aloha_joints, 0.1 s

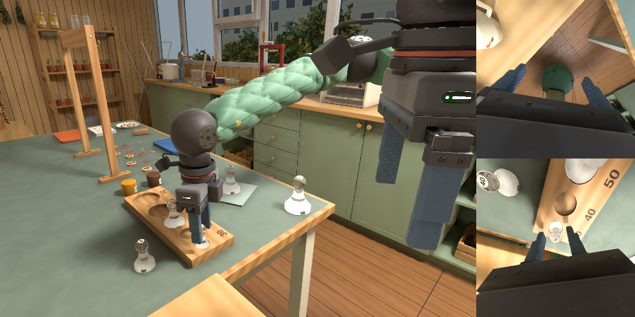R joints 99 19 -109 77 -78 76 -125, 909 -7 56, 0 0 -100, 0 -100 0, 42. L joints 103 50 -85 123 105 -98 74, 618 171 268, 0 0 -100, 0 -100 0, 110. Torso joints 545. Camera 717 446 406, 22 -90 -36, -97 -24 -1
[1.801, 0.872, -1.482, 2.139, 1.831, -1.712, 1.291, 1.00, 1.724, 0.334, -1.900, 1.342, -1.369, 1.329, -2.182, 0.38, 0.545]

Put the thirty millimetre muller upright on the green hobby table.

[1.801, 0.872, -1.482, 2.138, 1.831, -1.712, 1.290, 1.00, 1.724, 0.334, -1.900, 1.340, -1.368, 1.331, -2.184, 0.01, 0.545]
